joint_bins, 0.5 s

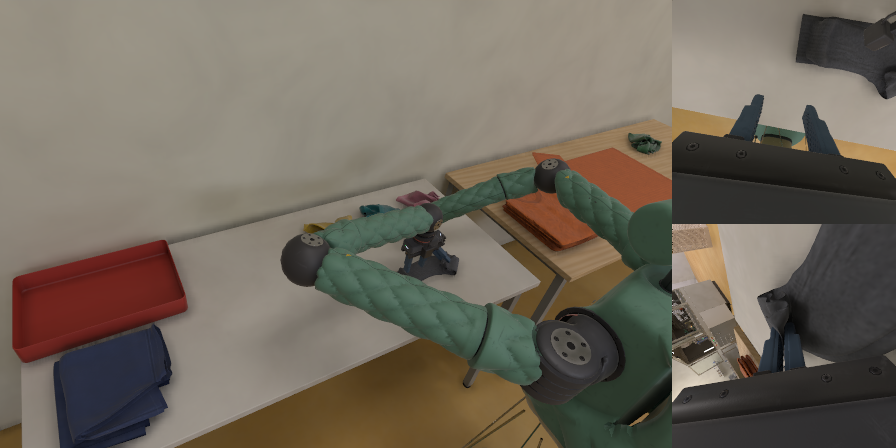R joints 88 18 -120 83 110 -108 -70, 700 -111 831, -57 -54 -62, 45 42 -79, 4. L joints 97 43 -108 123 87 -76 80, 628 122 962, 0 0 -100, 2 -100 0, 50. Torso joints 708. Base. Camera -117 912 1990, 65 -41 -65, -47 -88 9

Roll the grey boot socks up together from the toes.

129 130 129 131 128 128 129 42 128 128 128 128 128 128 128 115 128 128 128 128
